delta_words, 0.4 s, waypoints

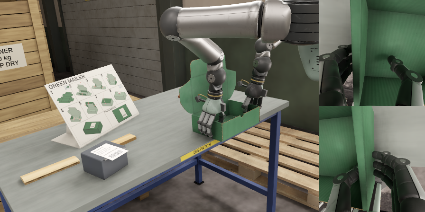R 369 507 1262, -25 97 1, 73 18 65, 4, tips 0 -13 144, 23 9 145, 0 8 144, -23 8 144. L 183 511 1122, -6 100 7, 77 0 64, 64, tips 0 44 146, 23 -37 146, 0 -38 147, -23 -37 146. Base. Camera 541, -3 33 94, 100 8 0

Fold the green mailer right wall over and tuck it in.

R left 3 down 4 near 1 tipaway 7 cw 2 tipright 8 close 4t500507497i500497499m500497499r500497499 L left 5 up 13 near 4 tipaway 0 close 5t500498498i500505500m500505500r500505500 B500500500
